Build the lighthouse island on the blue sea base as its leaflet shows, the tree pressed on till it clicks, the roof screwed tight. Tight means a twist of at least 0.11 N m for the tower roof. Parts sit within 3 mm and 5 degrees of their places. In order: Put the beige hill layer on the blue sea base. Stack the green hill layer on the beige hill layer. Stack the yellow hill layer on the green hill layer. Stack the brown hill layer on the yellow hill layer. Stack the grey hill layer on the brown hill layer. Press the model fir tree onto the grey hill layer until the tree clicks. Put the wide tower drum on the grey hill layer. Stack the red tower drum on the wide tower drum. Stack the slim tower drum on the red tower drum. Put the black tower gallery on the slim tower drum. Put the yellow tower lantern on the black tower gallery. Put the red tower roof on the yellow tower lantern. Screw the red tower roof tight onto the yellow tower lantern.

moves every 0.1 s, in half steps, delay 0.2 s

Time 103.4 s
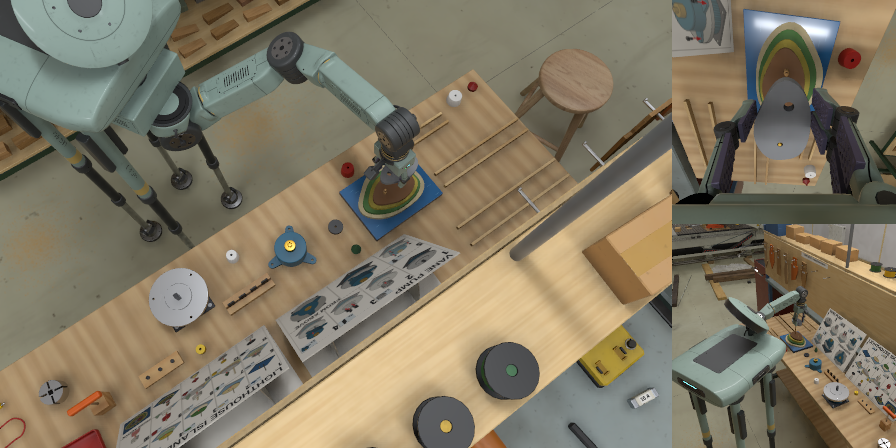C571 R536800390506600506433500575058e475769450

R500548500
R500566500500500502500
R500572500
R500572500
R500564500
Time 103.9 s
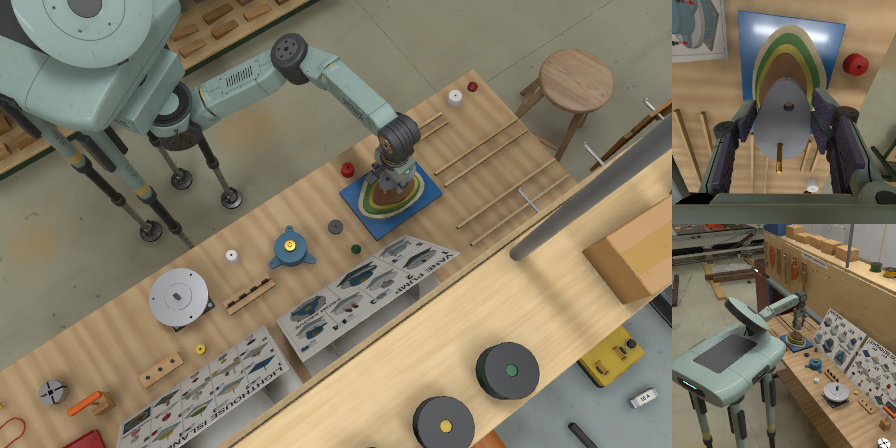C571 R537811390503600504433499575058e477774452

R500550500
R500536500
R500524500
R500516500
R500510500
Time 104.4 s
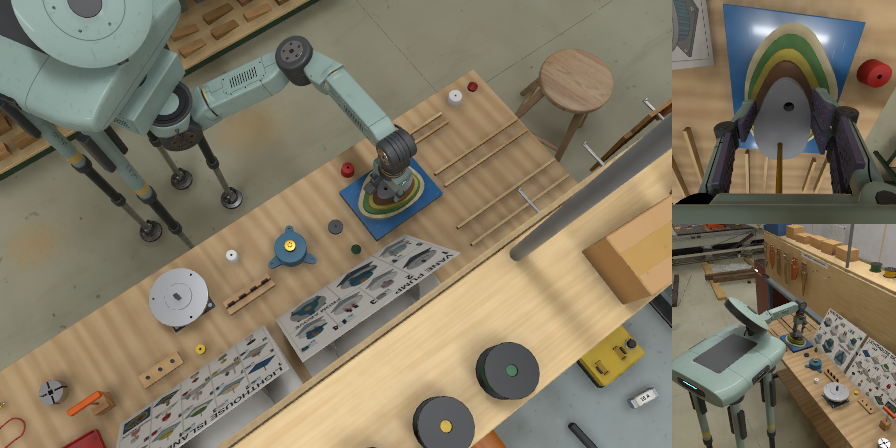C571 R537825390503600504433499575058e479781456

hold
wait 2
R500504500
R500510500
R500514500
R500512500
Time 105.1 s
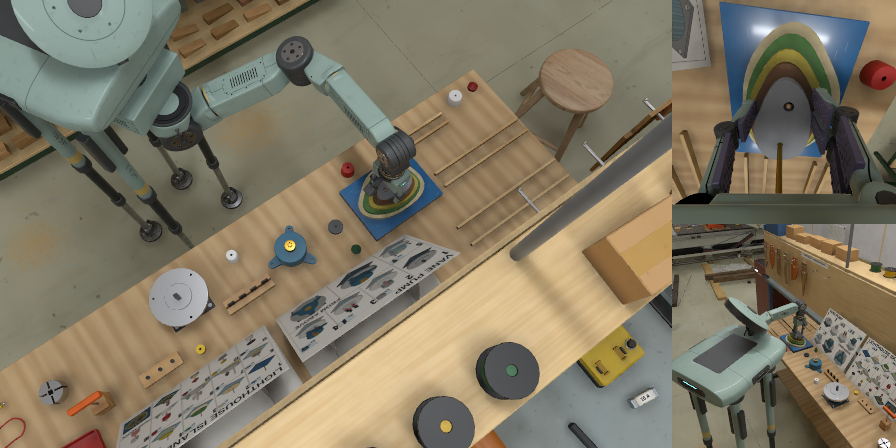C571 R537827390503600504433499575058e479782457

hold
hold
R500502500500498500514
R500502500500498500512
hold
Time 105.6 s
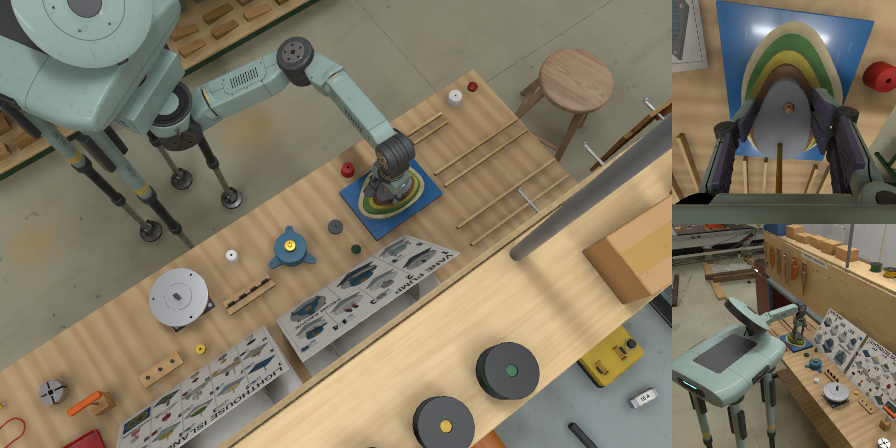C571 R537829390503600504433499575058e479783457

hold
hold
hold
R500486500
R498472498500502500474
R490462488500512500500
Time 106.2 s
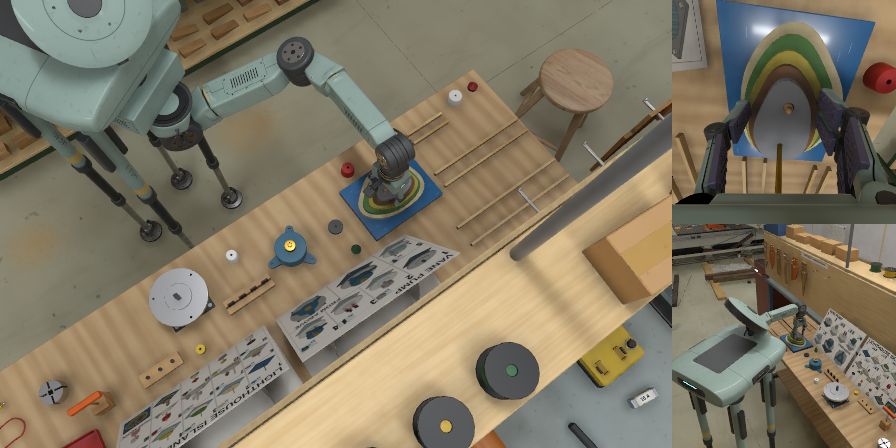C571 R537829390503600504433499574070e479783457

R482464472498524500500
R469472449498544502500
R457486429500558504500
R451502417500566504500
R451514415500568504500
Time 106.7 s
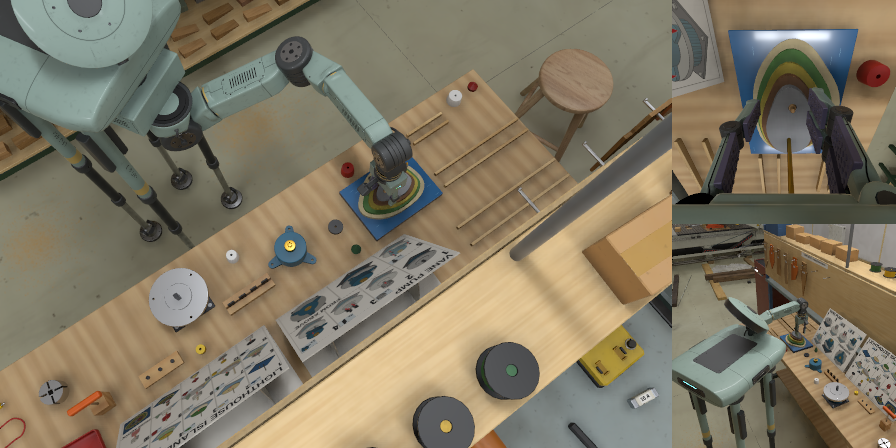C571 R533821384504600502447500585047e479780454

R451524415498570504500
R453532419498570504500
R459542429498566502500
R469546445498554502500
R479542464500538502500
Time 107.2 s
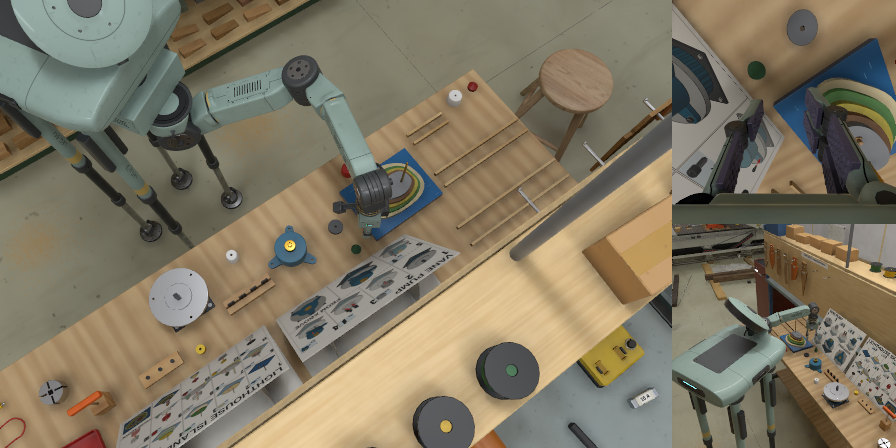C571 R520825362501600501506499600044e483784442

R490532482500524502500
R496516494498512500500
hold
R500500502500500500500
hold
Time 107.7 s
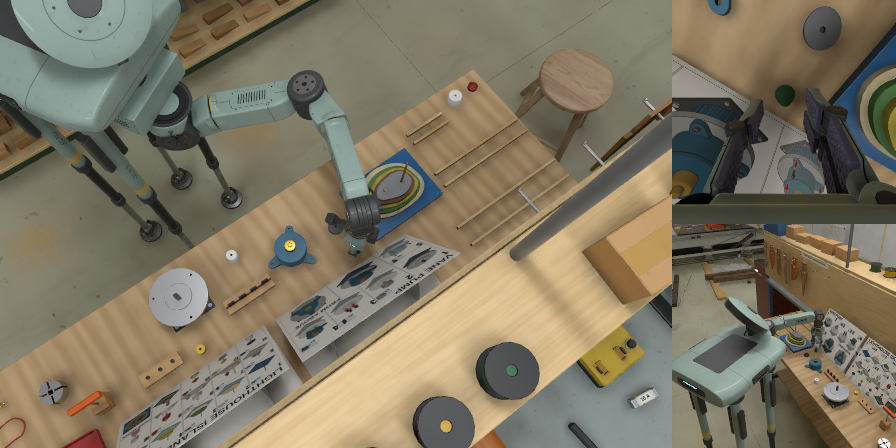C571 R516834354500600500537500593044e485789437

R500502500
R500512500
R502522500
R502532502500498500500
R502536502
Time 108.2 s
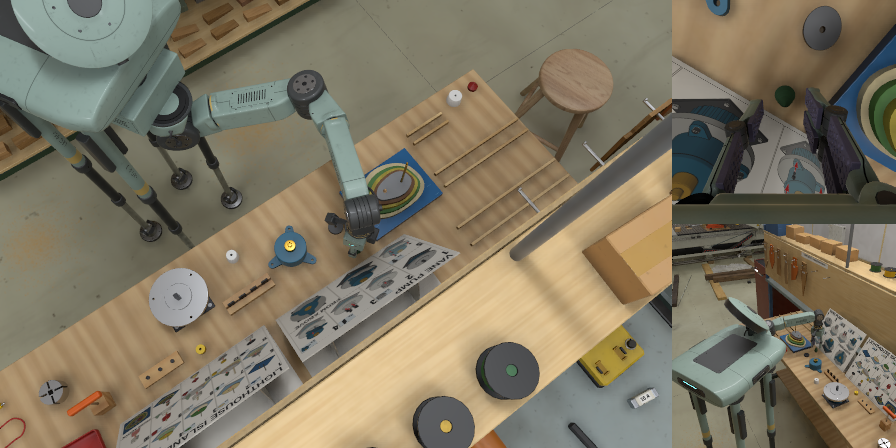C571 R516835354500600500537500593044e485790437

R502534502
R500530500
R498522500
R500516500
hold
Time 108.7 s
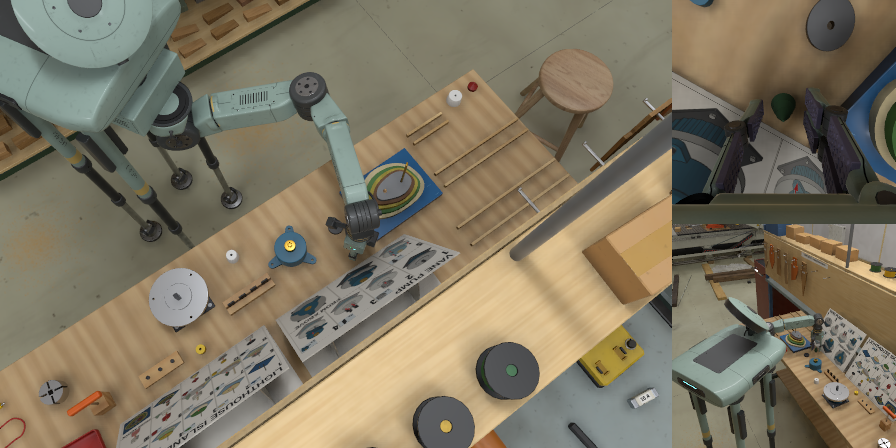C571 R516843354500600500536500593044e486794439

hold
R500500500500500500471
hold
hold
hold
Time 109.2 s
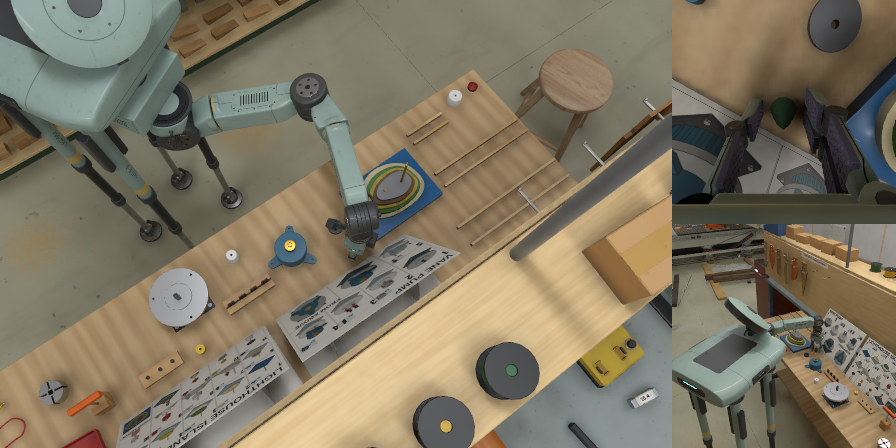C571 R516845354500600500536500593044e486795439

hold
hold
hold
hold
hold
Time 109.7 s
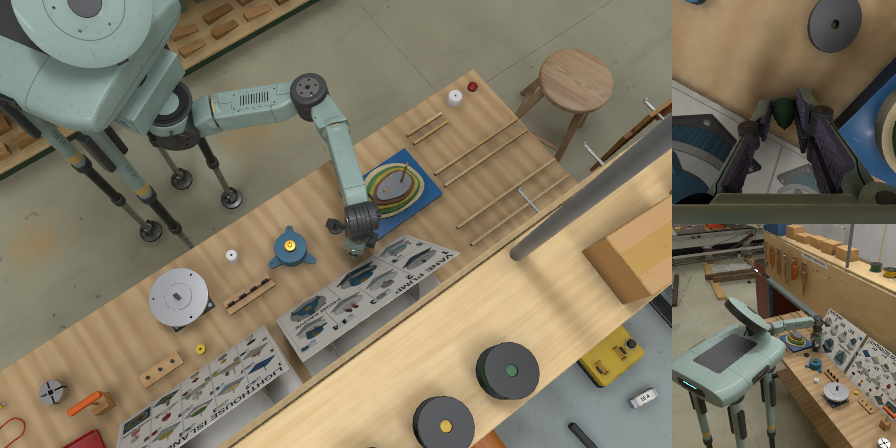C571 R516846354500600500536500593026e486795439

hold
R500486500
R500470500500498500500
R500456502500486500500
R502450510500472500500
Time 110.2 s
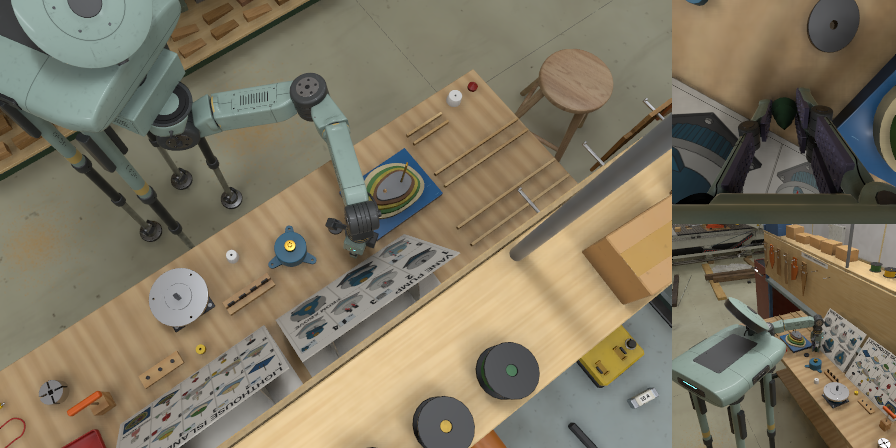C571 R516844354500600500536500593025e486795439

R502448520502452500500
R505444530500434500500
R503448538500424500500
R503456544500422502500
R505462546500420502500
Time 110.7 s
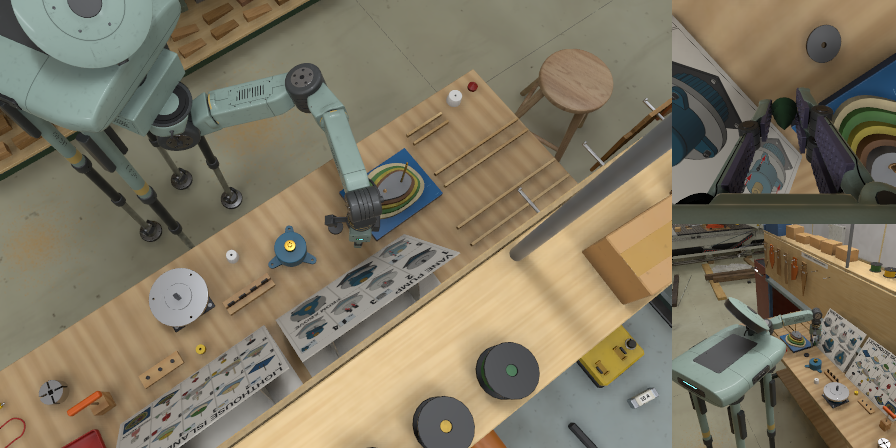C571 R517830359500600500497500600025e484787440

R505466546500420500500
R507470546502420500500
R507474548502420500500
R509480546500422500500
R511484546500422500500
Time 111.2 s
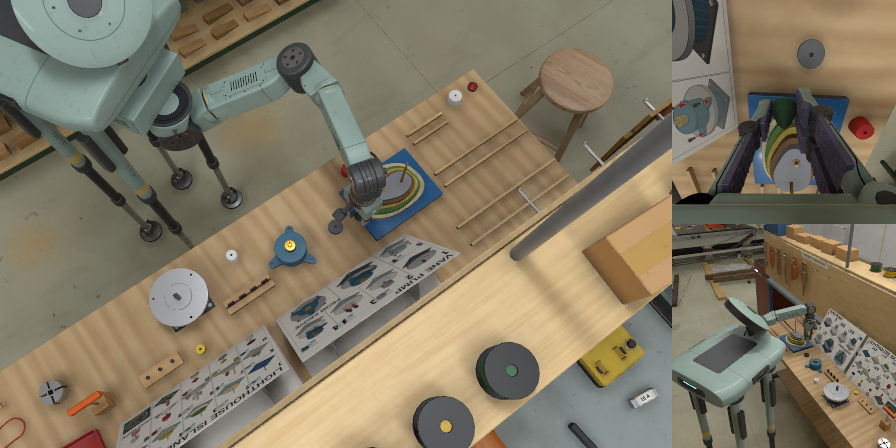C571 R518821371500600500432499573025e480779449

R515486546500420500500
R519490546500420500500
R521496544500422500500
R527502542500420500500e492500520
R533508533500426500500e500512512
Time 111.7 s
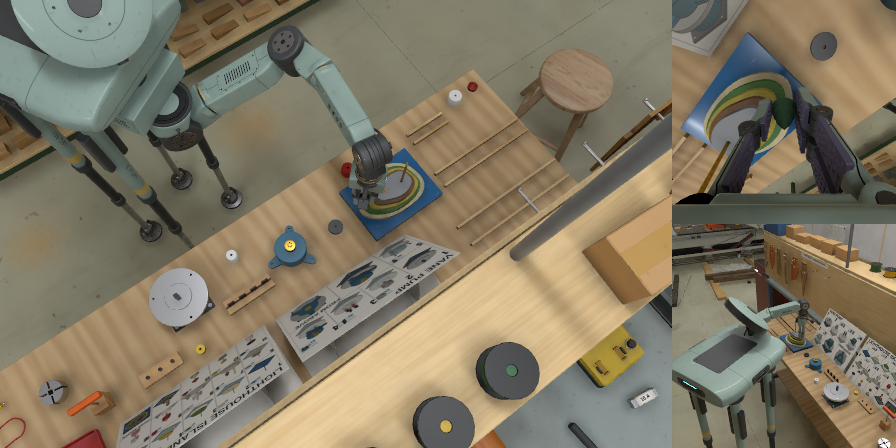C571 R521818382500600500401500511025e475773457

R536514525500434500500e504510502
R534516517502450500500
R526514508502468498500
R516508502500484498500
hold
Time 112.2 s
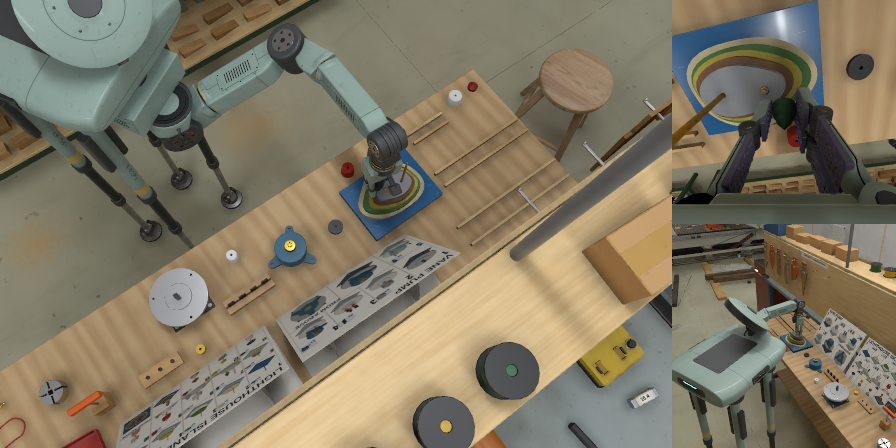C571 R529820390499600500410499456025e474774460

hold
hold
R514502500
R526504500
R524510500
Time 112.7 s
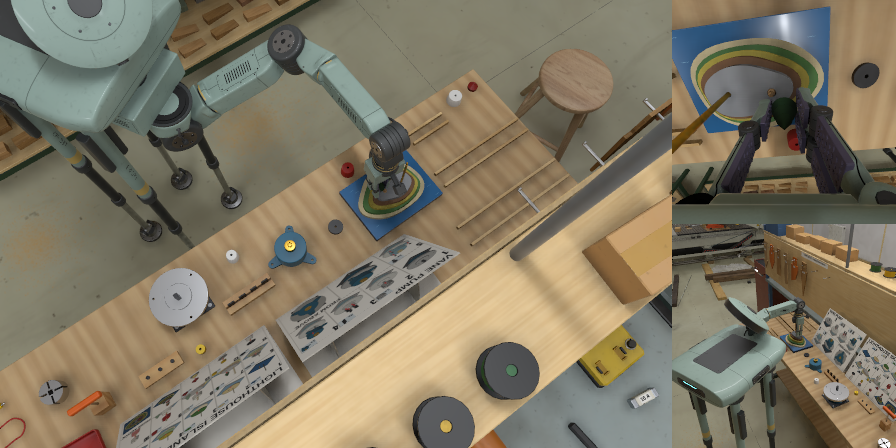C571 R531821390500600500412500452025e475774459

R512512500502500500500
R504512500
R502514500
R500514500
R500514500
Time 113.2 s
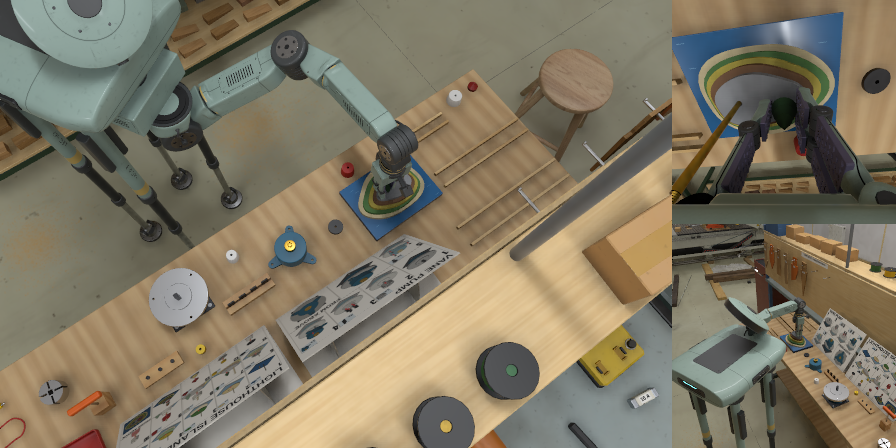C571 R535824390500600501412500452025e476776456

R500510500
R500510500
hold
hold
R498506500
R498502500
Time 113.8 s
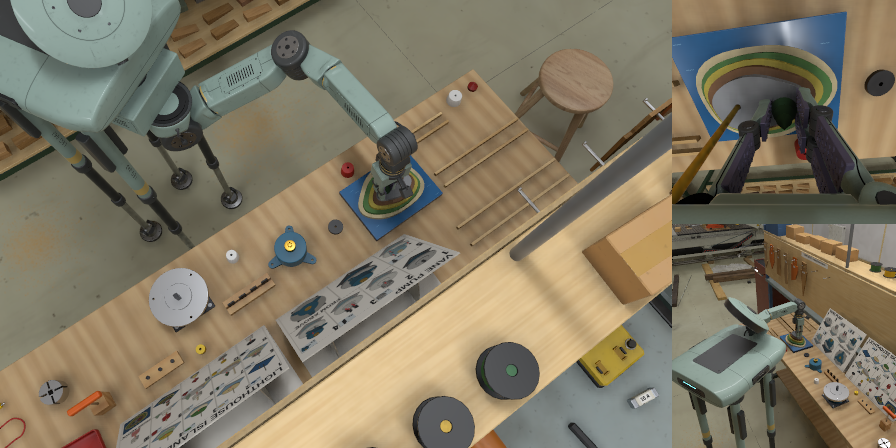C571 R535825390500600501412500452025e477777457

R498500500
R498498500
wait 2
R498498500500500500514
R498498500500500500513
hold
R500498500
hold
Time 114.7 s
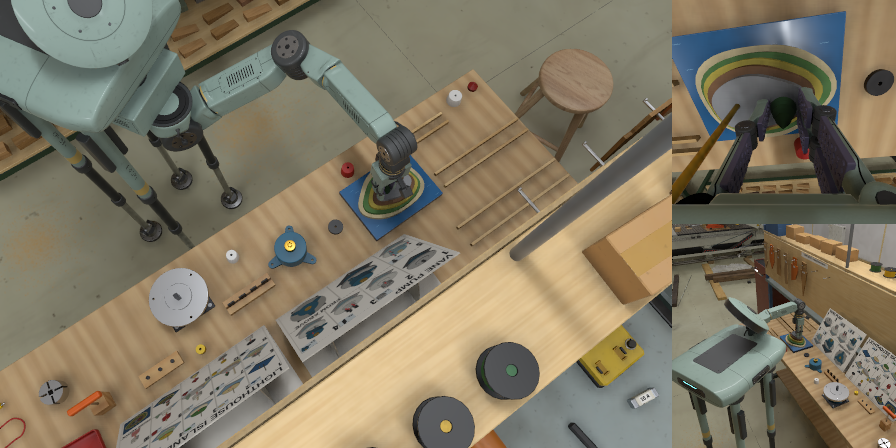C571 R535825390500600501412500452033e477777457

hold
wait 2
R500486500
R500468500
R500454500
R500450504500498498523
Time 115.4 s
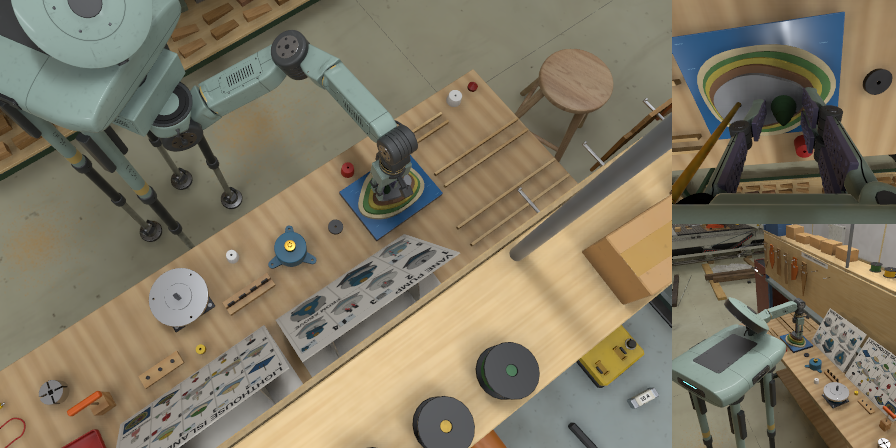C571 R535823390500600501412500452038e476777457

R502452524496488492500
R507456548490478486500
R521472576488470482500e471508577
R538486593486466480500e471524585
R552502599488466480500e469524577
